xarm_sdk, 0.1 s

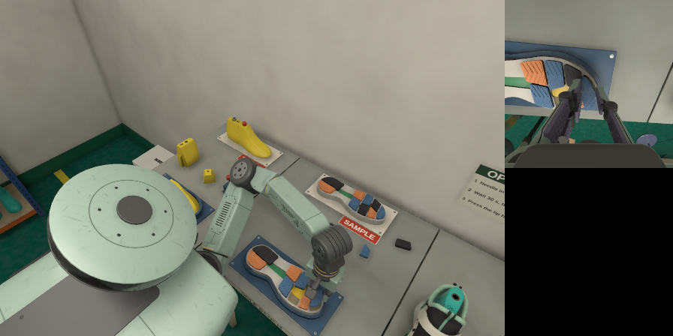R 441 -250 76, 1 -1 -100, 9 -100 1, 23. Base. Camera 56 -383 916, 52 50 -69, 67 -74 -3
arm.set_servo_cartesian([440.9, -250.2, 75.5, 179.4, -0.6, 5.1])
arm.set_gripper_position(164)
base.move(0.0, 0.0, 0.0)

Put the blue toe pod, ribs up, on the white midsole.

arm.set_servo_cartesian([438.8, -251.8, 68.2, 179.9, 0.2, 4.8])
arm.set_gripper_position(98)
base.move(0.0, -0.1, 0.0)
